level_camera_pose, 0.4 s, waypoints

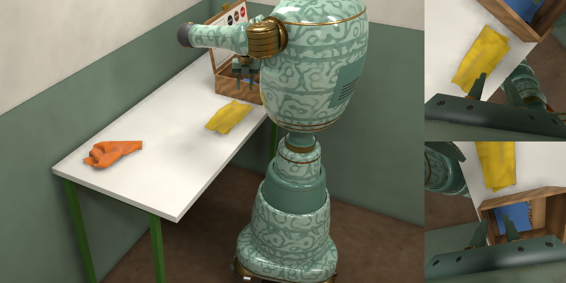R 195 918 1873, 0 100 -1, -88 1 48, 34. L 136 931 1748, 0 100 0, 99 0 -10, 40. Base. Camera 1075, 0 57 82, 100 0 0
R549729718500600499412501548034 L534733687500600500599500490040 B500500500

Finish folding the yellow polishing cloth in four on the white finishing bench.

L531739680500600501594500535040
